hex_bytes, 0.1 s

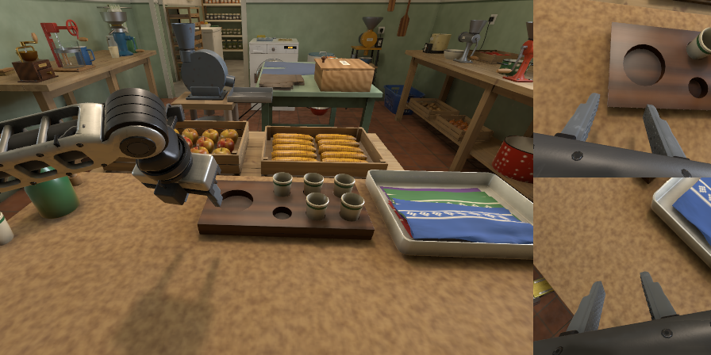R 343 234 167, -36 91 22, 54 0 84, 46. L -122 286 375, 11 86 49, 98 0 -21, 56. Base. Head 15 33. Camera 1168, 0 54 84, 100 0 0

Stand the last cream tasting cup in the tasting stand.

80080080080080080094E7C86FA7E582F7F67A87D1800800800800800
